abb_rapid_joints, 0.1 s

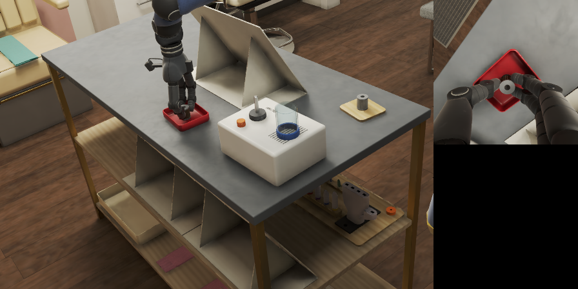R joints 111 -8 -130 60 -61 38 -141, 927 152 37, 0 0 -100, 52 -85 0, 19, tips 0 -21 176, 15 19 177, -15 21 177. Torso joints 589. Base. Camera -237 979 844, 65 -52 -55, -69 -72 -14
MoveAbsJ [111.4,-7.7,-129.7,60.5,-61.2,38.5,-140.7], vmax, fine, tool0;
g_MoveTo 19.0;
Set_thumb [0.0,-21.3,176.0];
Set_index [15.2,19.4,177.1];
Set_middle [-15.2,20.9,177.2];
Set_torso [589.0];
Set_base [0.0,0.0,0.0];

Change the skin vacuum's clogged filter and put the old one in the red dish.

MoveAbsJ [111.6,-7.7,-129.6,60.6,-61.2,38.6,-140.7], vmax, fine, tool0;
g_MoveTo 21.9;
Set_thumb [0.0,-23.3,176.0];
Set_index [15.2,21.4,177.1];
Set_middle [-15.2,22.9,177.2];
Set_base [0.2,0.1,0.0];
